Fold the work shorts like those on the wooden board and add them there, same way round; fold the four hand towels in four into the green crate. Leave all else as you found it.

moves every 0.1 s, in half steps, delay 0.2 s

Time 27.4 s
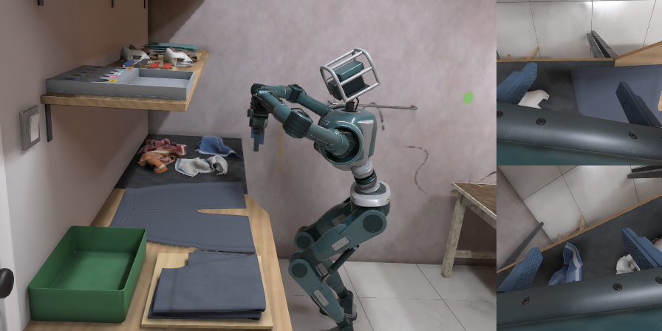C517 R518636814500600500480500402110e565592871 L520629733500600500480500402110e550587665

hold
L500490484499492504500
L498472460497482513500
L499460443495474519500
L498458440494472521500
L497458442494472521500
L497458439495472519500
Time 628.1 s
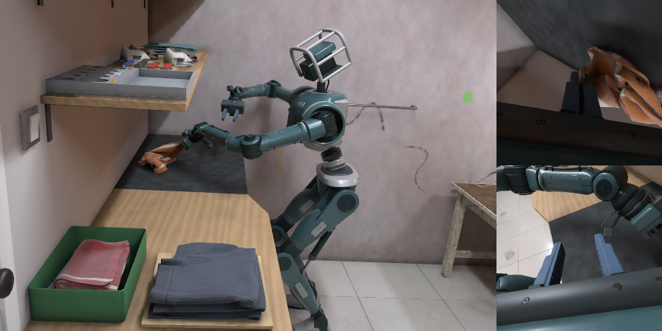C517 R484616797485542411401500517043e540593904 L432649797453556568450546427003e512621708

L551452461472522503500
L551452461471522505500
L551450461471522505500e503448470
L549450460472522503500e505444471
L548450461472522503500
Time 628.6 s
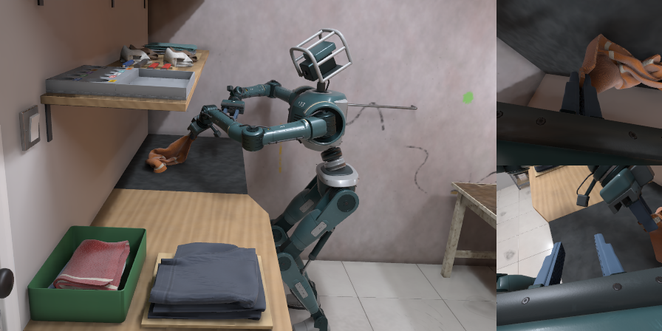C517 R484616797485542411401500517043e540593904 L445636786462571559434523429003e513609695

L548450464475520503500
L547446466475520503500
L546446465473520505500
L544446466475520503500
L544446466475518503500
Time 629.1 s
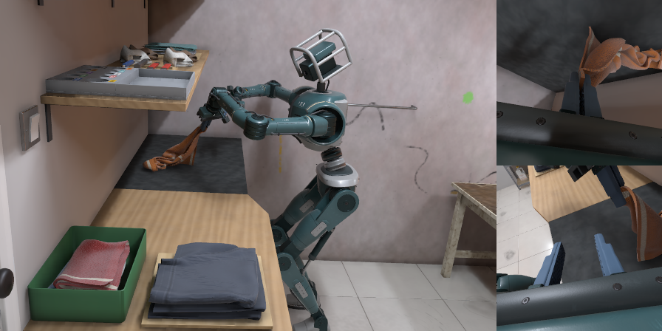C517 R484616797485542411401500517043e540593904 L459622775469583546421504439003e515596689

L546446465475518503500
L546446465475520503500
L544448463473520505500
L543446465476518504500
L533438470480516502500e514452498
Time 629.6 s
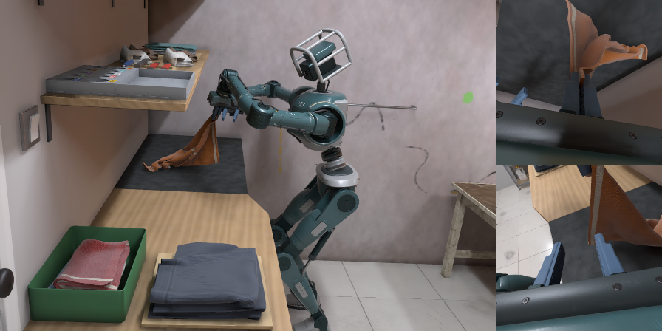C517 R484616797485542411401500517043e540593904 L471607765472591530411488455003e517584686

L523432474483512502500e513450505
R500500500 L518428476485510503500e511452511
L517428478486510502500e514456508
L517428478486510502500e521442509
L518428476485510503500e533432506
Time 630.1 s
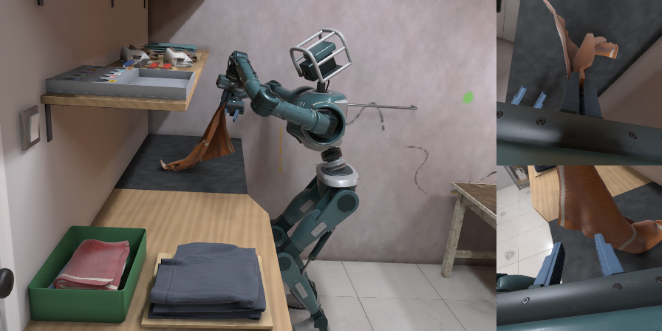C517 R484616797485542411401500517043e540593904 L480590757472595516407477471003e521572686

L518428476485512503500e541430506
L518428476486512502500e544432509
L517426478488510503500e544434512
L518426476486510505500e546438516
L518428476485510503500e548442520
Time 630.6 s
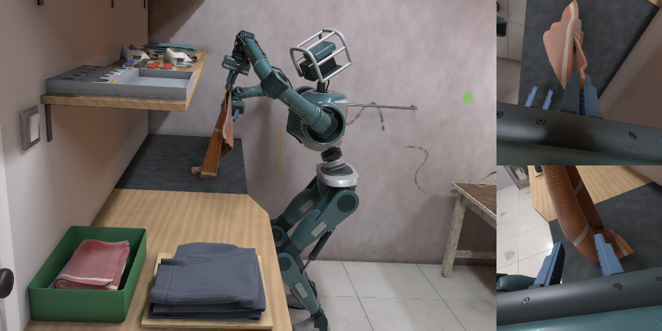C517 R484616797485542411401500517043e540593904 L485570751471596507405473484003e530554688

L517432478486510502500e544450522
L510458487e527470514
hold
L498500499
hold
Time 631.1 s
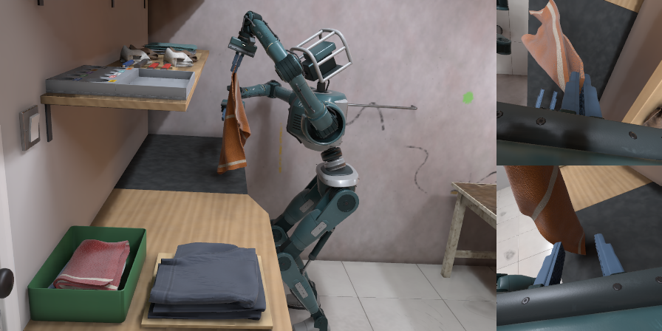C517 R484616797485542411401500517043e540593904 L489553745469595498405469495003e541540693

hold
hold
hold
hold
hold
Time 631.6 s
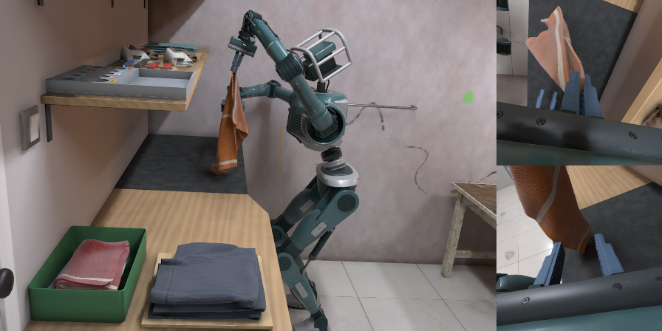C517 R484616797485542411401500517043e540593904 L489553745469595498405469495003e541540693

hold
hold
hold
hold
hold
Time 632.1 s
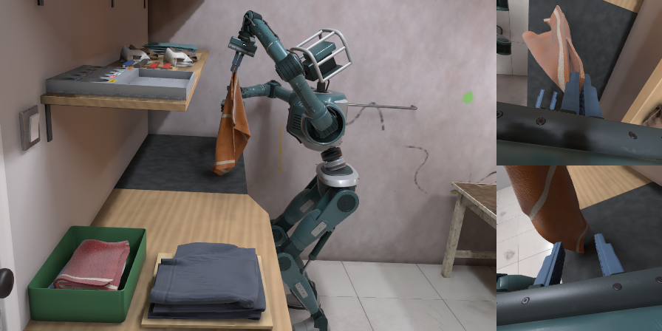C517 R484616797485542411401500517043e540593904 L489553745469595498405469495003e541540693

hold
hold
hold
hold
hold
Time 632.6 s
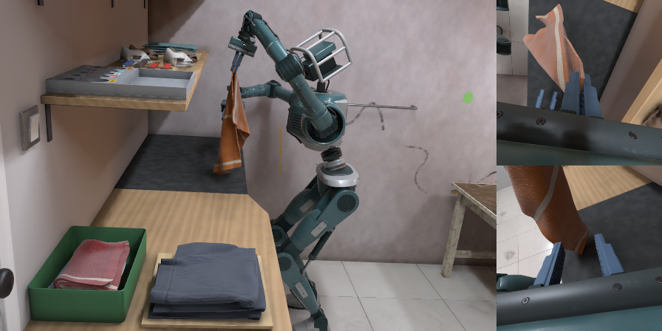C517 R484616797485542411401500517043e540593904 L489553745469595498405469495003e541540693

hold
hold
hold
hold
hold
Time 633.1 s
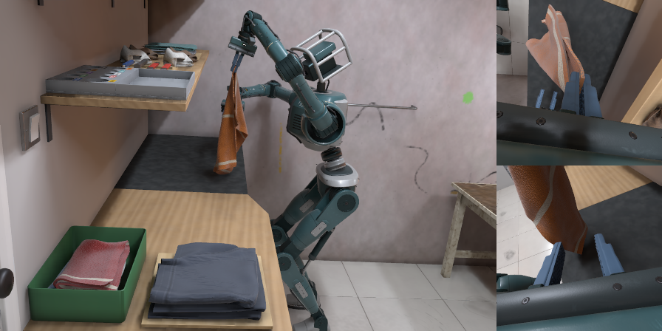C517 R484616797485542411401500517043e540593904 L489553745469595498405469495003e541540693

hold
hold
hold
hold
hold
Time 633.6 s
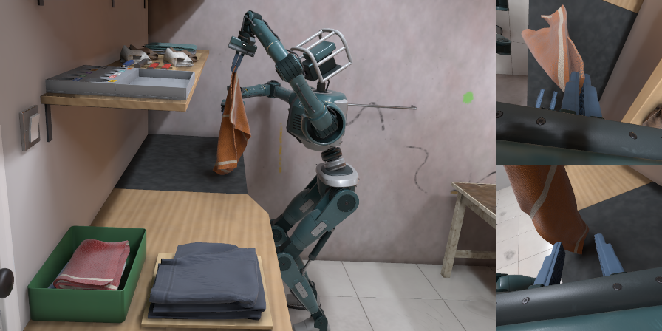C517 R484616797485542411401500517043e540593904 L489553745469595498405469495003e541540693

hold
L497500500
L493500499 B498500500
L490500500 B495501500
L487500500 B493501499
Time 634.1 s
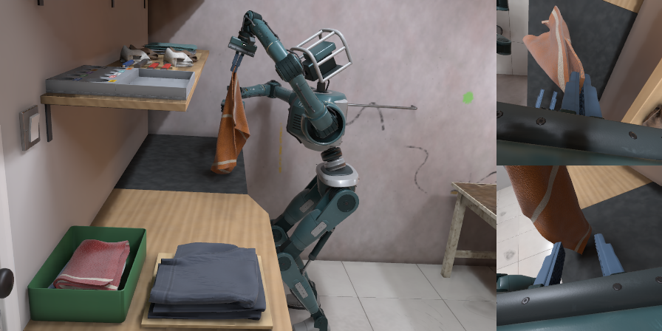C517 R484616797485542411401500517043e540593904 L489553745469595498405469495003e541540693

L484498500 B491501499
L479500501 B489501499
L476500499 B488501500
L474500497 B487501499
L473500499 B486502499
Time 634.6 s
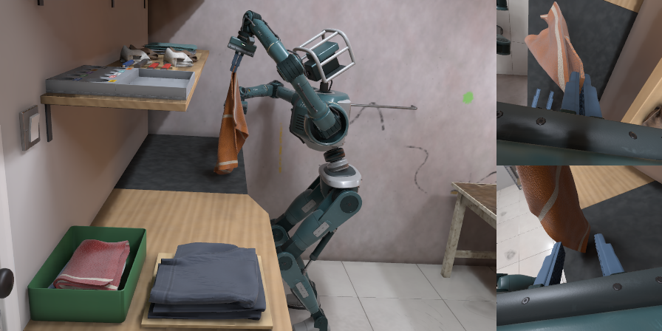C517 R488616797484542411401500517043e545593904 L489553745470595498405470495003e543541695

L472500501499500502500 B485502499
L470500499 B484502499
L470500499 B484501499
L470500499 B485501499
L472500501 B486501499
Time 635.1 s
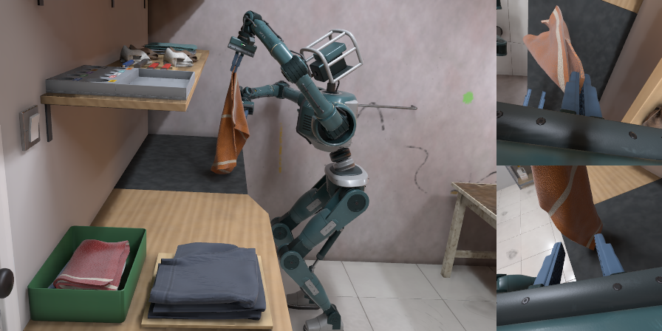C517 R496616797484542411402500518043e553593904 L489553745469595498405469495003e547542699

L473500499e495498519 B486502499
L476500499 B487502499
L481498498 B489501500
L482500501 B491501500
L484500500 B493501499
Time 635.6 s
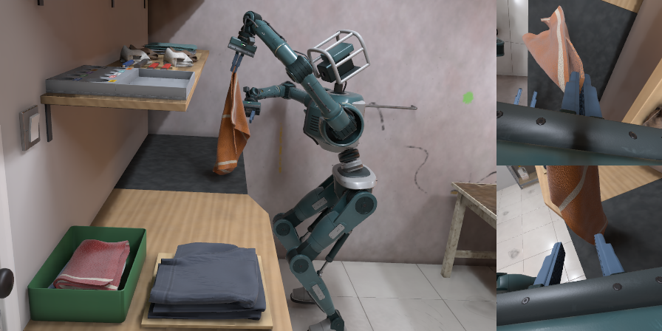C517 R504616797484542411402500518043e561593904 L489553745469595498405469495003e552542704

L490500500 B495500499
L494500501 B497500500
L496500502500500500500
L498500499
hold
